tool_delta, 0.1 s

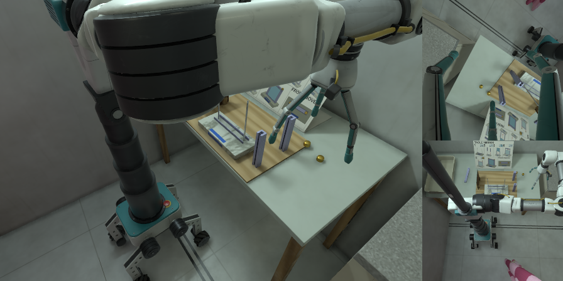R 234 395 430, 0 100 0, -61 0 79, 175, tips 0 -96 200, 83 48 200, -83 48 200. Base. Camera 1530, -1 69 73, 100 2 0

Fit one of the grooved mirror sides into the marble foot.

R502500499500500500500 B513500501
